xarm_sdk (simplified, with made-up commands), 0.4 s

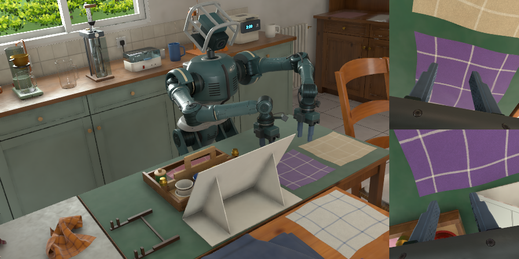R 570 -119 109, 2 3 -100, 100 -4 2, 46. L 573 98 106, 0 -9 -100, 100 -3 1, 49. Base. Camera 1696 -1132 901, -78 47 -41, 54 83 -9
right.set_servo_cartesian([570.0, -119.3, 108.7, 179.1, -1.8, 87.7])
right.set_gripper_position(358)
left.set_servo_cartesian([573.4, 97.5, 105.9, 179.7, 4.9, 88.4])
left.set_gripper_position(377)
base.move(0.0, 0.0, 0.0)

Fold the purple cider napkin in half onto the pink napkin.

right.set_servo_cartesian([608.0, -118.8, 96.9, 179.8, -1.8, 87.7])
right.set_gripper_position(393)
left.set_servo_cartesian([610.5, 97.1, 93.9, 180.4, 4.9, 88.4])
base.move(-0.1, -0.1, 0.0)
